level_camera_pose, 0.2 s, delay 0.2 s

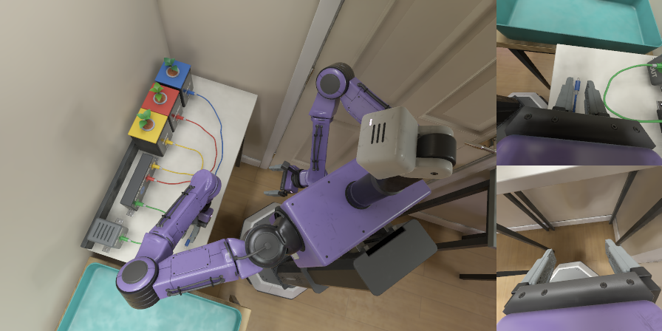R 184 1148 340, -66 74 14, 22 0 98, 94. L -112 1057 116, -28 69 -67, -92 0 38, 25. Base. Camera 1967, 8 94 33, 100 -8 0
R546787335434574514522500598094 L472764279472569433408500538025 B500500500

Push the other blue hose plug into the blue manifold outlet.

L471773276472569433408500538020
